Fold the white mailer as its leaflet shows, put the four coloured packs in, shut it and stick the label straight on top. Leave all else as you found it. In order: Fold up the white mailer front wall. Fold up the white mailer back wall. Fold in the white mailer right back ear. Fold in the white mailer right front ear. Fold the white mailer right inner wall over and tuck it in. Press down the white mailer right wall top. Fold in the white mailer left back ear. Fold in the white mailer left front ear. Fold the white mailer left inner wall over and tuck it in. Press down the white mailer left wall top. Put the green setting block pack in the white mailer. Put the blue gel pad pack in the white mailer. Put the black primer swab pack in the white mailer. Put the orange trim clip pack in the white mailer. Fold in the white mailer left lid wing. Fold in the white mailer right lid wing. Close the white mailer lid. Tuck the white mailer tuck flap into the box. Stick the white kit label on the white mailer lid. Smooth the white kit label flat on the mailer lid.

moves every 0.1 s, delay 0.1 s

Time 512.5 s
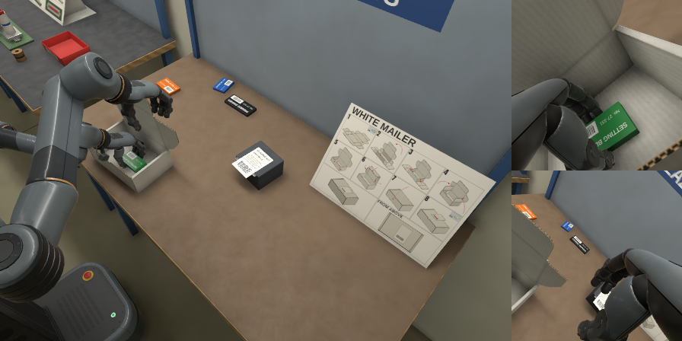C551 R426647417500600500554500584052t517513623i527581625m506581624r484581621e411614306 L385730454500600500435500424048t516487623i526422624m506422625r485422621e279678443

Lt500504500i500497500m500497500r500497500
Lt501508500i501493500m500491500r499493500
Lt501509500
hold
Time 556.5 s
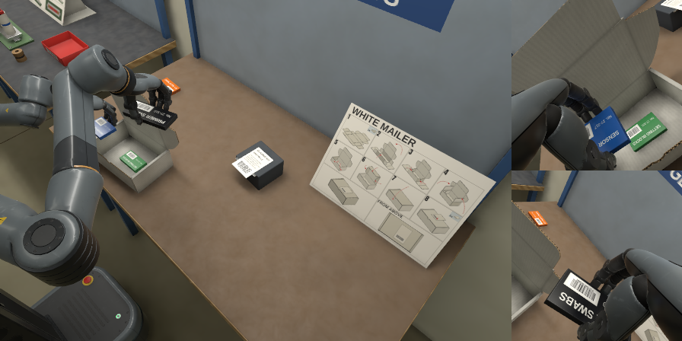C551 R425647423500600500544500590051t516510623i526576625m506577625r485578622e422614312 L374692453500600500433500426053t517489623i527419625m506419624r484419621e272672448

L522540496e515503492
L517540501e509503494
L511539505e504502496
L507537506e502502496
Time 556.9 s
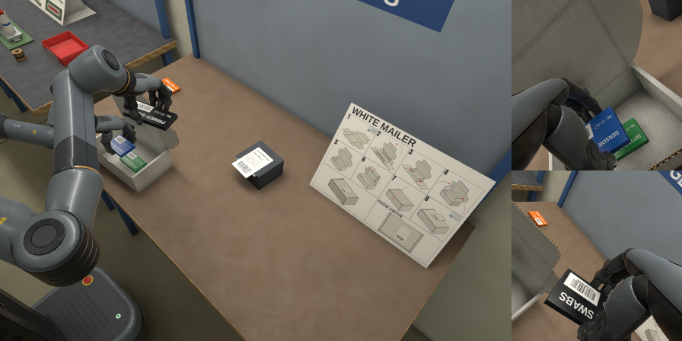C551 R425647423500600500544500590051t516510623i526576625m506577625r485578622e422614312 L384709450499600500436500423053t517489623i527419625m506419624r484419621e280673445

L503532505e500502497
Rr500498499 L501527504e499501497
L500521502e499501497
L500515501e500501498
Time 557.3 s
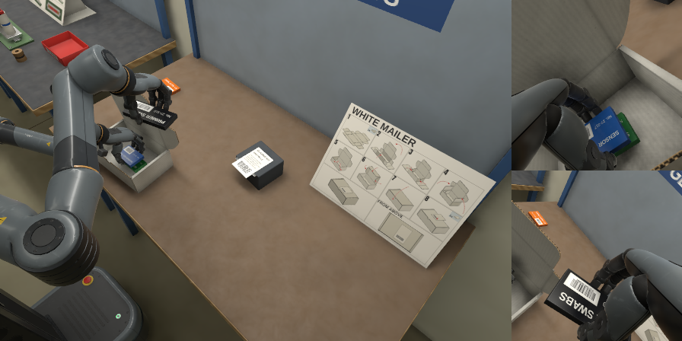C551 R425647423500600500544500590051t516510623i526576625m506577625r485578621e422614312 L386723452499600500436500423053t517489623i527419625m506419624r484419621e281674443

L499508500
hold
hold
hold
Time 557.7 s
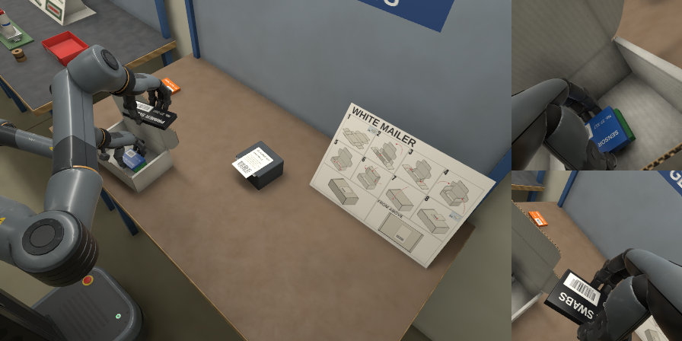C551 R425647423500600500544500590051t516510623i526576625m506577625r485578621e422614312 L386727452500600500436500423053t517489623i527419625m506420624r484420620e281674443

L499503501500499500500t500495500i500502500m500502500r500501500
Lt500499500i500499500m500500501r500500501
Lt500501500m500499500r500499500
Lt500501500i500498500m500498500r500498500
Lt500502500i500498500m500498499r500498499
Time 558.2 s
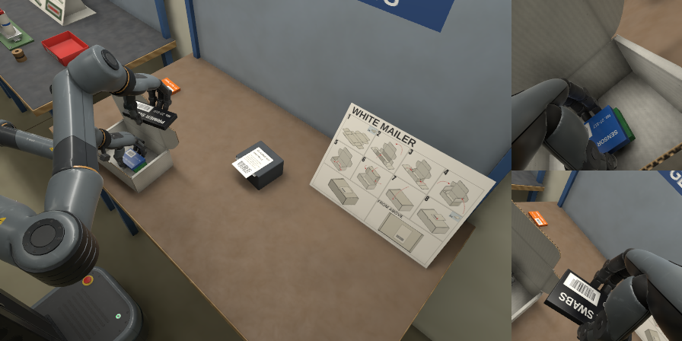C551 R425647423500600500544500590051t516510623i526576625m506577625r485578621e422614312 L386727452500600500437500423056t516491623i527418625m506418624r484418621e281674442

Lt500503500i500497500m500497500r500497500
Lt500508500i501492500m500492500r499491500
L500499500i501491500m500491501r499491500
hold
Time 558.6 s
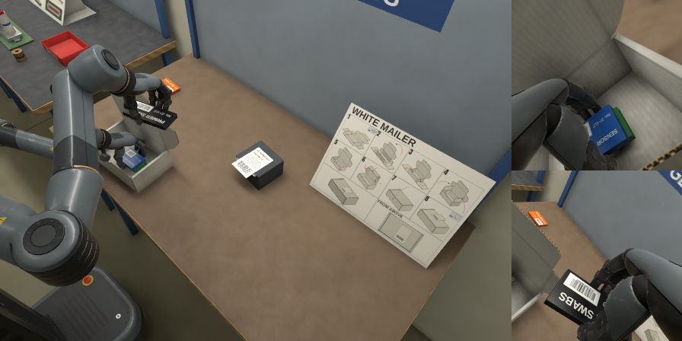C551 R425647423500600500544500590051t516510623i526576625m506577625r485578621e422614312 L386727452500600500437500422068t516497623i527412625m506412624r484411621e281674442

Li500498500r500498500
hold
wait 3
L499482499
L498464498
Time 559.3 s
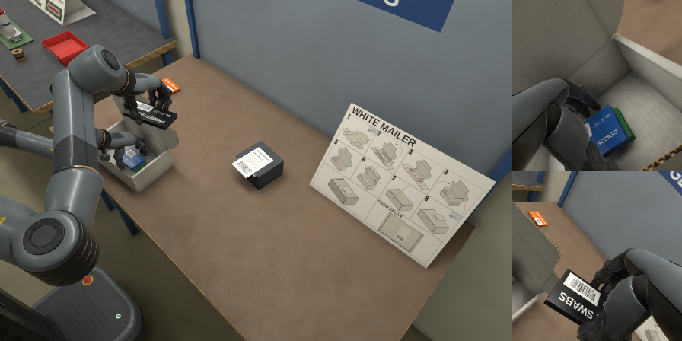C551 R425647423500600500544500590051t516510623i526576625m506577625r485578621e422614312 L386727452500600500437500422075t516499623i528408625m506408625r483408621e281674442

L496456497
L493457495e499497507
L487456495e495497508
L481457496500501501500e490497507
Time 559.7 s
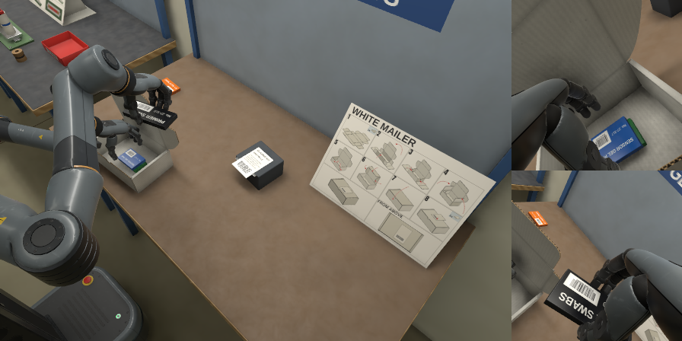C551 R425647423500600500544500590051t516510623i526576625m506577625r485578621e422614312 L385710451501600500437501423075t516500623i528408625m506408625r483408621e280674444

L475459501500503501500
L471461508500505501500
L468462513499506501500
L468463517499506501500
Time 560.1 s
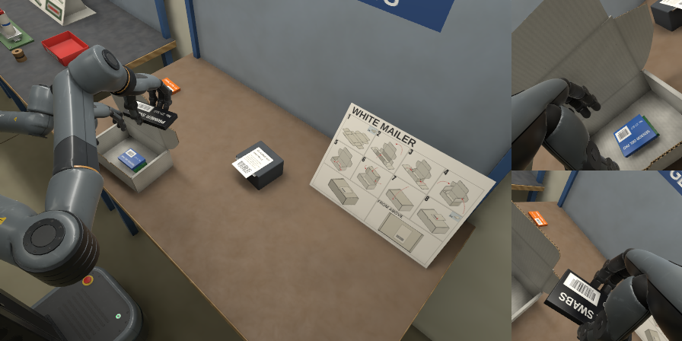C551 R425647423500600500544500590051t516510623i526576625m506577625r485578621e422614311 L375692451500600501434501425075t516500623i528408625m506408625r483408621e273672448

L471464520500506500500
L473465523500506500500
L476466526500506501500
L480466530500505501500
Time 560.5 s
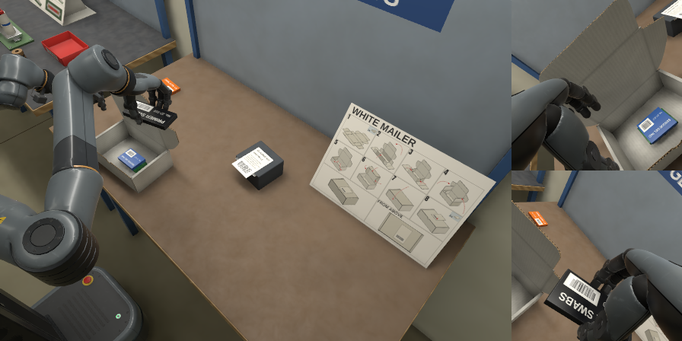C551 R425647423500600500544500590051t516510623i526576625m506577625r485578621e422614311 L362677459501600500427501432075t516500623i528408625m506408625r483408621e263669452

L483467534500505500500
L485468536500505500500
L487468538500505501500
L488468539500505501500
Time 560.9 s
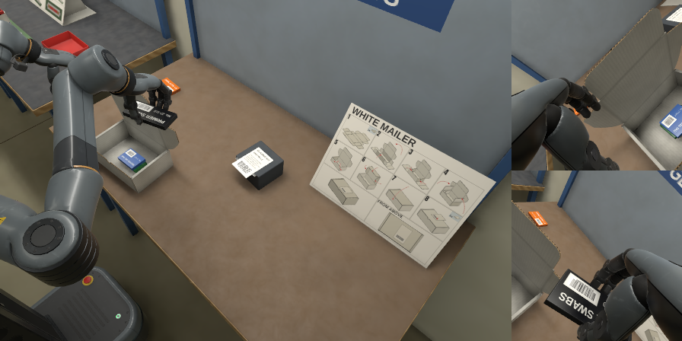C551 R425647423500600500544500590051t516510623i526576625m506577625r485578621e422614311 L354663473501600500421500438075t516500623i528408625m506408625r483408621e259664458

L488469539500505500500
L489471537500504500500
L493481523500503500500
L497493508
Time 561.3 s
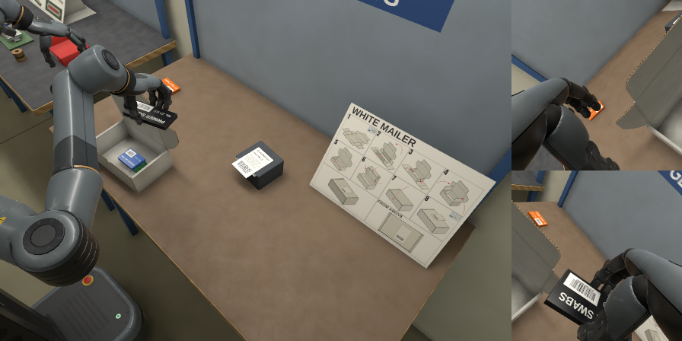C551 R425647423500600500544500590051t516510623i526576625m506577625r485578621e422614311 L349650489500600500417500444075t516500623i528408625m506408625r483408621e260658464

hold
hold
hold
R486516509500502500500
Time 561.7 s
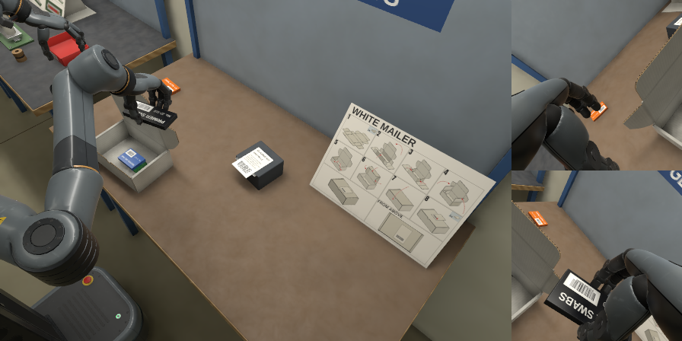C551 R425647423500600500544500590051t516510623i526576625m506577625r485578621e422614311 L348648491500600500416500445075t516500623i528408625m506408625r483408621e260657465

R472533518500504500500
R466540522500504500500
R466539521500504500500
R466539520500505500500
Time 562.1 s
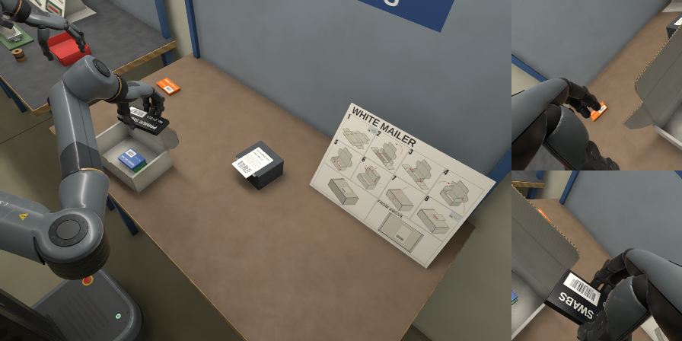C551 R416658429499600500548500587051t516510623i526576625m506577625r485578621e424624319 L348648491500600500416500445075t516500623i528408625m506408625r483408621e260657465

R466540520500505500500
R466539520500504499500
R467539520501504499500
R467539520501505500500
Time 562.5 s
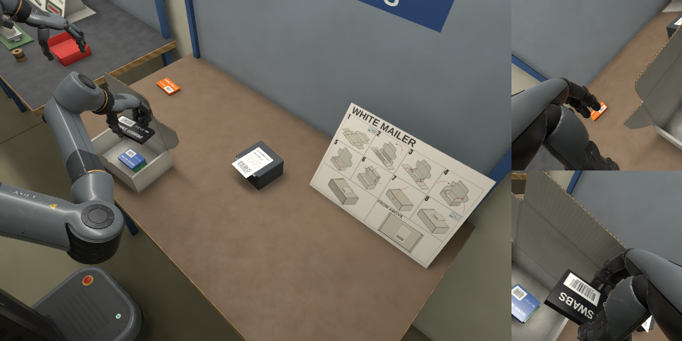C551 R401675438500600499554501584051t516510623i526576625m506577625r485578621e421639333 L348648491500600500416500445075t516500623i528408625m506408625r483408621e260657465

R467540520500505500500e484527530
R468539520500504500500e483523529
R471539519500504500500e482522526
R479540518e482519520
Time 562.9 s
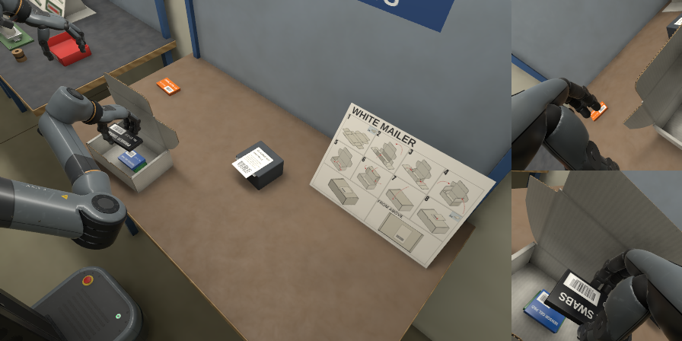C551 R387691446500600499560500580051t516510623i526576625m506577625r485578621e414651346 L348648491500600500416500445075t516500623i528408625m506408625r483408621e260657465

R488541516501502500500e484515515
R497541514
R503539512
R506533509
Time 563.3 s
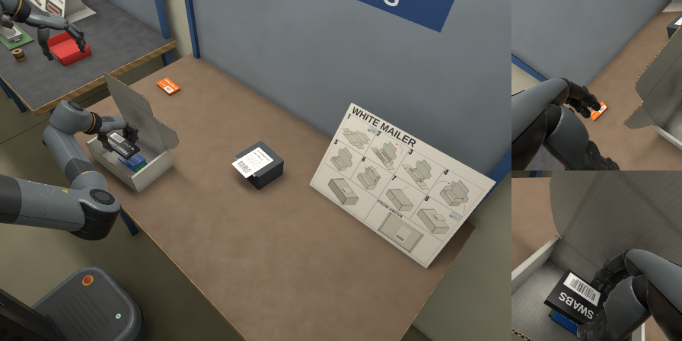C551 R381709454500600499563500578051t516510623i526576625m506577625r485578621e407658353 L348648491500600500416500445075t516500623i528408625m506408625r483408621e260657465

R506527506
R504521503
R501515501
R500508499
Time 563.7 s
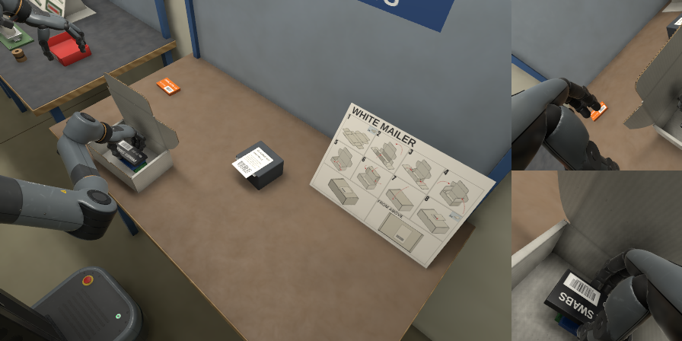C551 R383721457500600500563500578051t516510623i526576625m506577625r485578621e404661355 L348648491500600500416500445075t516500623i528408625m506408625r483408621e260657465

hold
hold
Rt500505500i500497500m500498500r500500501
Rt500499500i500499500m500499500r500499500
Ri500501500m500501500r500501500
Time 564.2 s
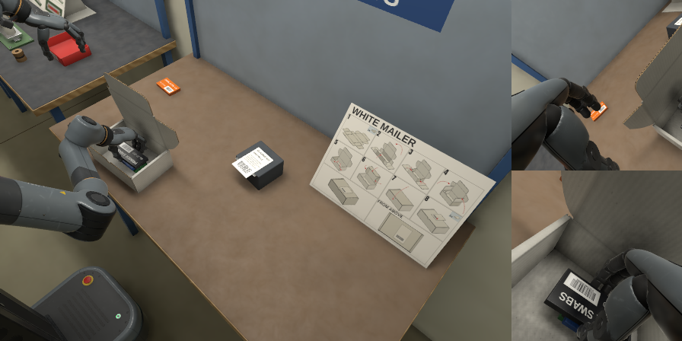C551 R383723457500600500563500578052t516509623i526577625m506577625r485578621e403661354 L348648491500600500416500445075t516500623i528408625m506408625r483408621e260657465

Rt500499500i500502500m500502500r500502499
Rt500499500i500503500m500503500r500503500
Rt500498500i500503500m500503500r500503500
Rt500493500i501510500m500510500r499509500
Ri501511500m500511500r499510500
Rt501497500r499508500
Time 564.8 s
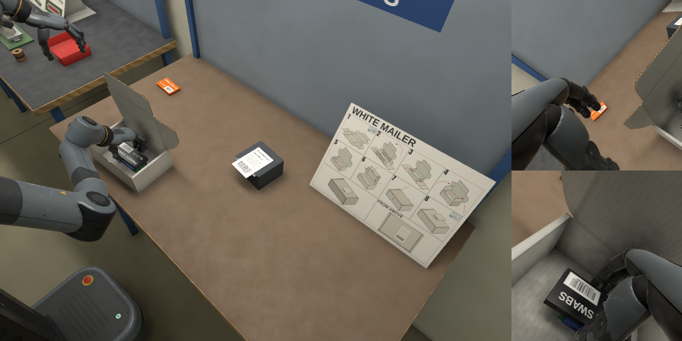C551 R383723456500600500563500578058t516506623i527580625m506581625r484581621e403661354 L348648491500600500416500445075t516500623i528408625m506408625r483408621e260657465

hold
hold
hold
R498482498e507493500
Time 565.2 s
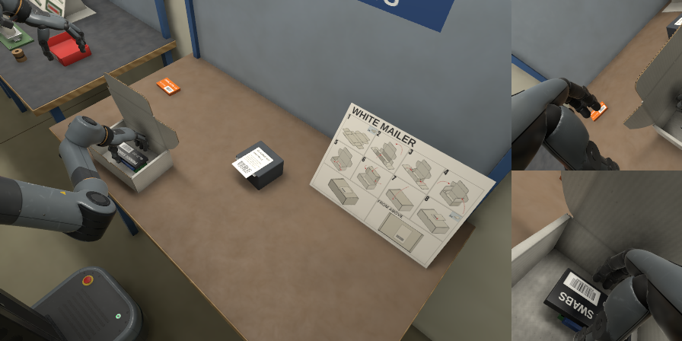C551 R383723456500600500563500578072t517502623i528590625m506591625r483591621e403661354 L348648491500600500416500445075t516500623i528408625m506408625r483408621e260657465

R496463495e512489498
R495454490e512489495
R494454486e511491494
R494451486e511490496
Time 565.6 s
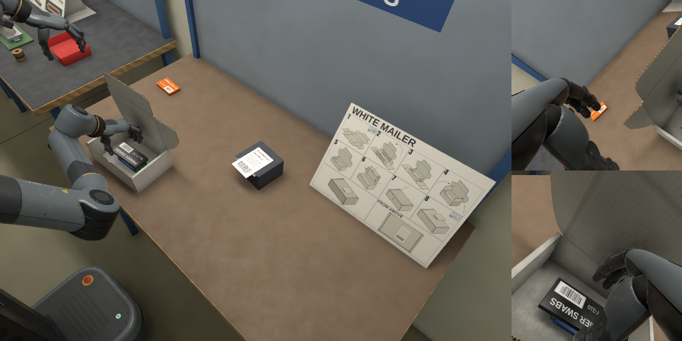C551 R381708454500600501563500578072t517502623i528590625m506591625r483591621e407658353 L348648491500600500416500445075t516500623i528408625m506408625r483408621e260657465

R496449489e510489499
R498448494e508488505
R499447497e508487510
R500447499e507486513
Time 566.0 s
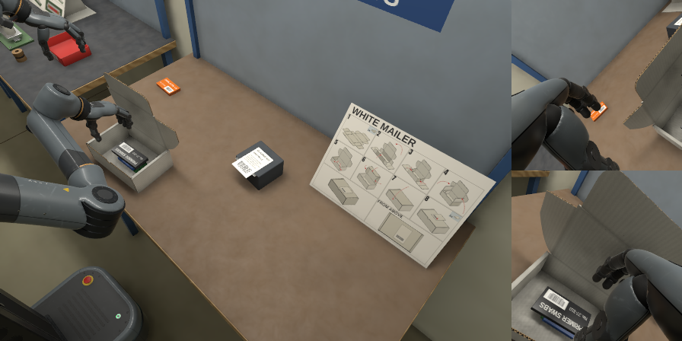C551 R380687450500600501563500578072t517502623i528590625m506591625r483591621e411653352 L348648491500600500416500445075t516500623i528408625m506408625r483408621e260657465

R502448499e507485514
R506451497499499500500
R511457493499498500500
R517464489500498500500
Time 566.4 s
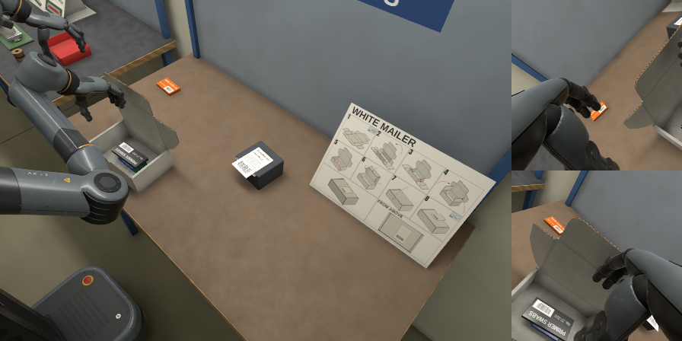C551 R382665449500600500562500578072t517502623i528590625m506591625r483591621e414647357 L348648491500600500416500445075t516500623i528408625m506408625r483408621e260657465

R524470486500497500500
R531477482499496500500
R537483478499495500500
R541487475500494500500
